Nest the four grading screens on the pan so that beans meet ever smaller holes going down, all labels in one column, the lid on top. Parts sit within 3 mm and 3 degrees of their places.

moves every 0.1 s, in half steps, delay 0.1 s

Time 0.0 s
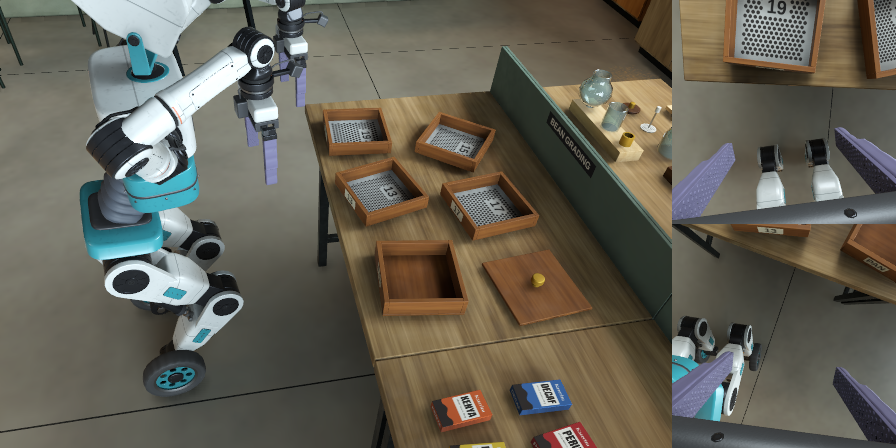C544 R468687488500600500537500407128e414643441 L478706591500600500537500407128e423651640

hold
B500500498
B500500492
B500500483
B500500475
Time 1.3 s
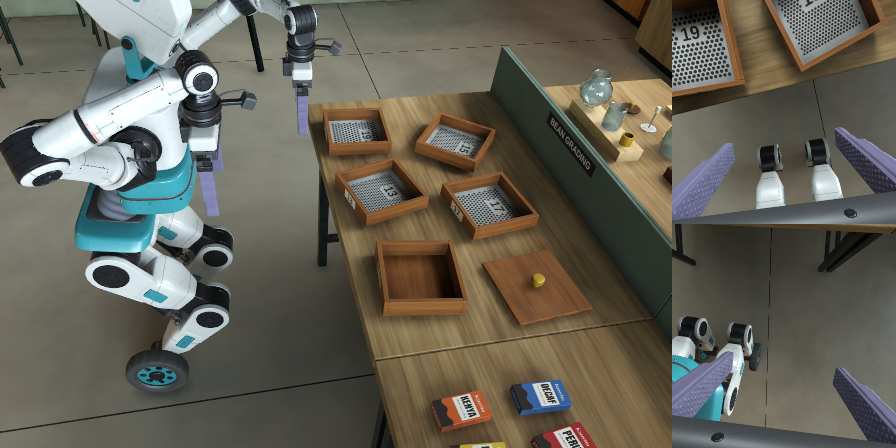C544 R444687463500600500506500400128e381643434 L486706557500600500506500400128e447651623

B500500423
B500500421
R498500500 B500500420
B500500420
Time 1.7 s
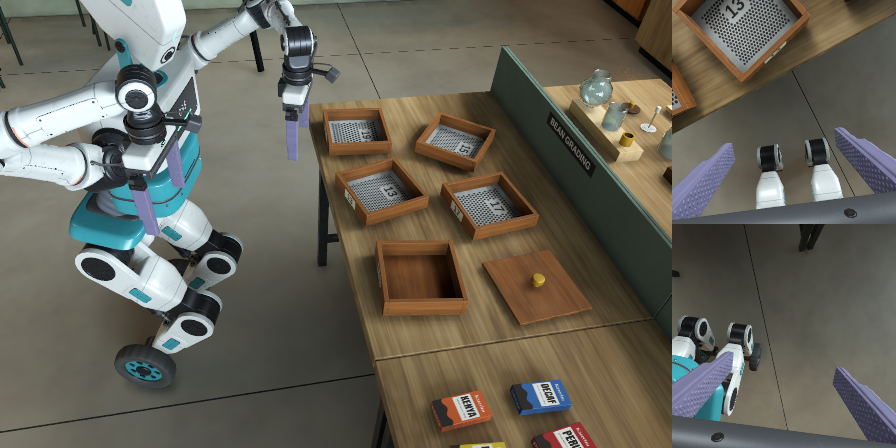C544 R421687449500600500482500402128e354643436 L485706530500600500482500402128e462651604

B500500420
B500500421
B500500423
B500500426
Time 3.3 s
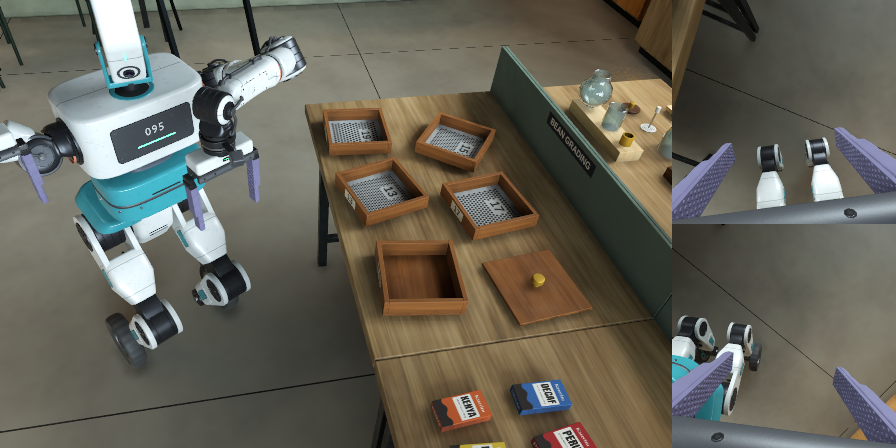C544 R349687443500600500425500434128e286643477 L450706468500600500425500434128e477651537

B513500501
B522500500
B531500500
B539500500
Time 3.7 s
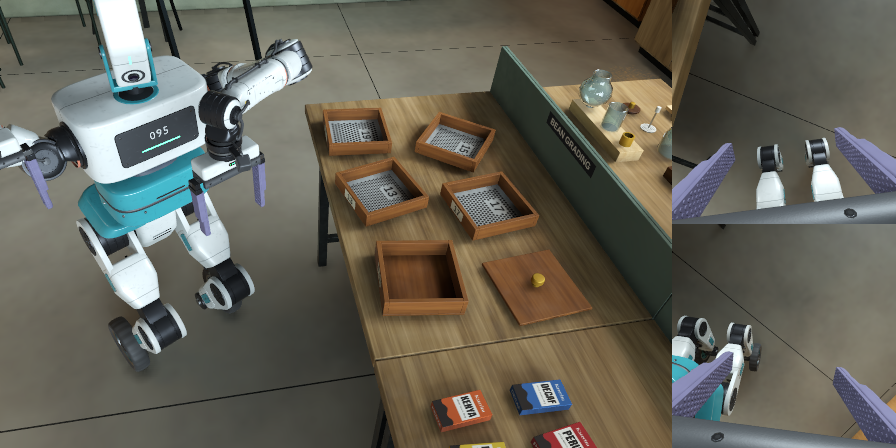C544 R354687438500600500425500434128e290643473 L455706463500600500425500434128e481651533

L502502498 B545500500
B551500500
B556500500
B561500500
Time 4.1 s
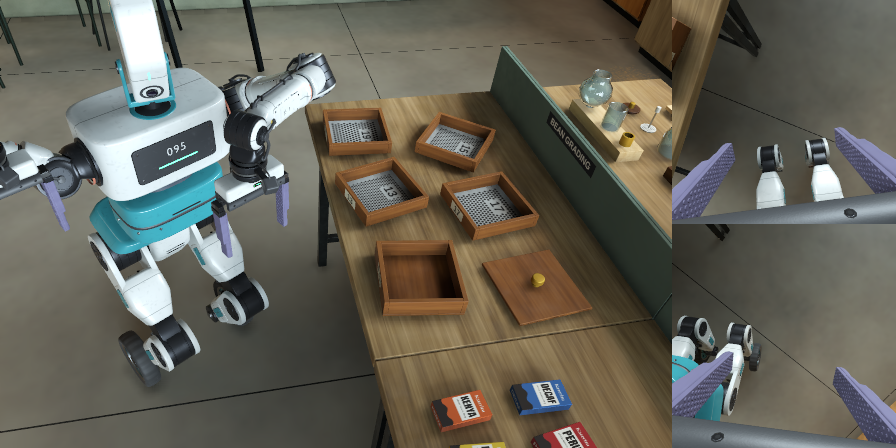C544 R368687422500600500425500434128e303643458 L469706447500600500425500434128e494651518

B565500501
B567500501
B568500500
B568500500
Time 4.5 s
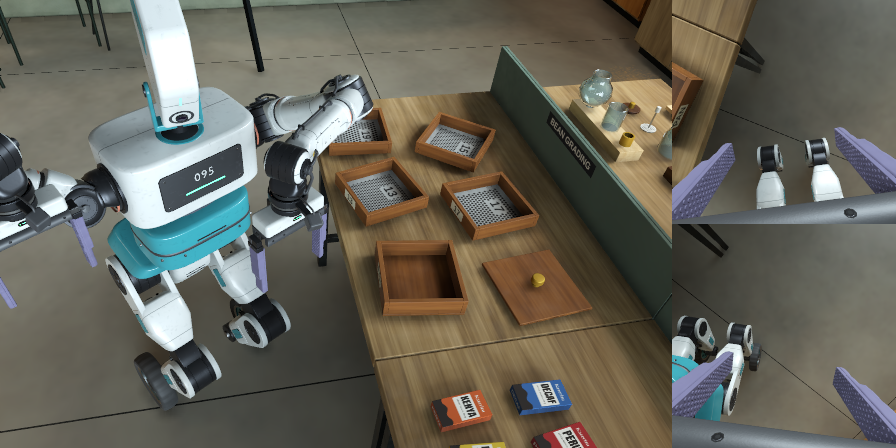C544 R391687397500600500425500434128e327643431 L491706422500600500425500434128e518651491

B568500500
B566500500
B563500501
B559500501
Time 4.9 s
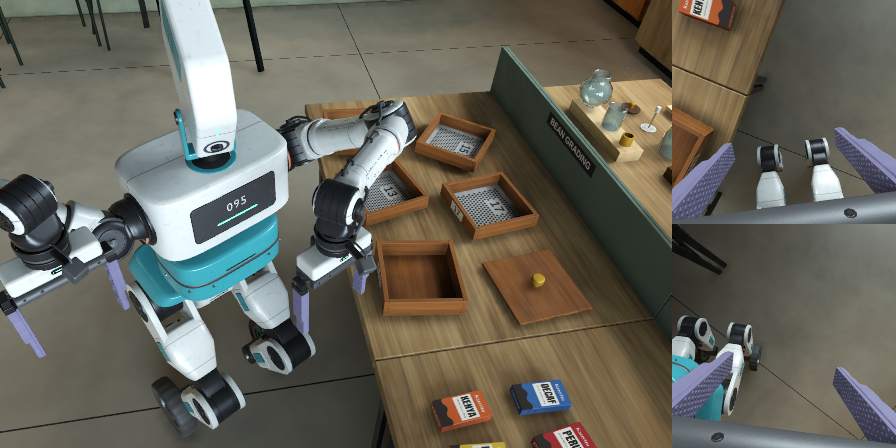C544 R408688377500600500425500434128e342643414 L509706403500600500425500433128e533651474

B554500500
B548500500
B542500500
B535500500
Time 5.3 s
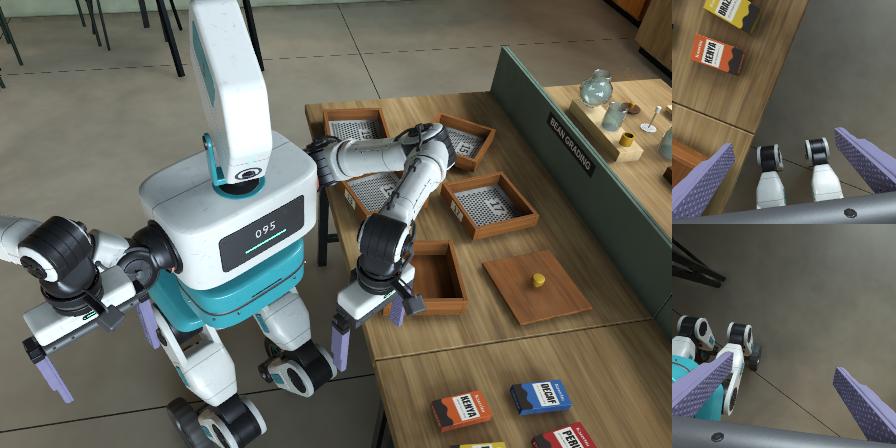C544 R424688360500600500425500433128e359643395 L524706385500600500425500433128e549651456

B527500500
B519500500
B511500500
B504500502
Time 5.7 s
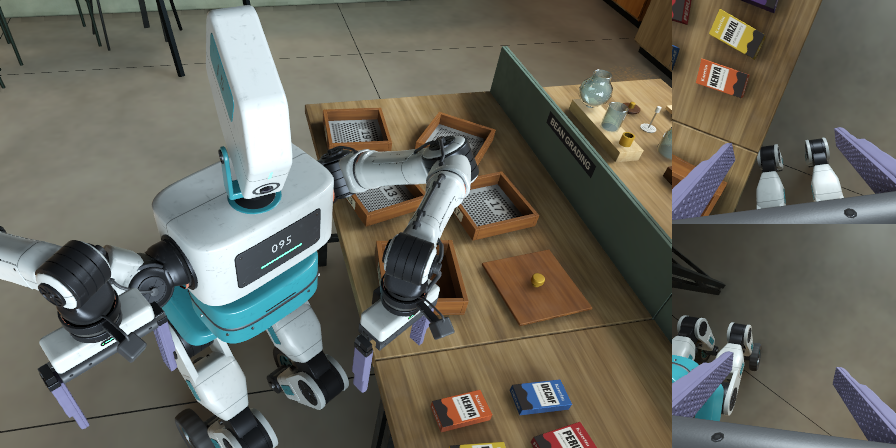C544 R431688352500600500425500433128e367643386 L531706377500600500425500433128e558651447

B500500508
B499500518
B500500529
R502500500 L502500500 B500500539
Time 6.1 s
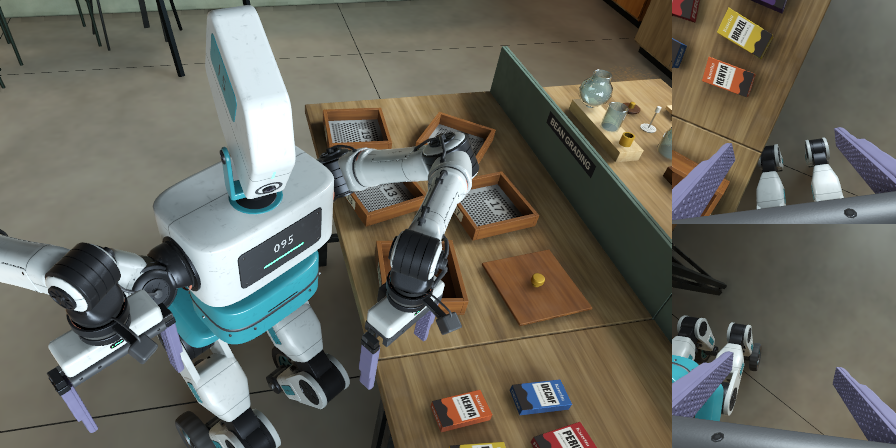C544 R435687351500600500428500431128e370643383 L534706380500600500428500431128e559651449

R502500500 B500500548
R502500500 L502500502 B500500556
B501500563
B501500569
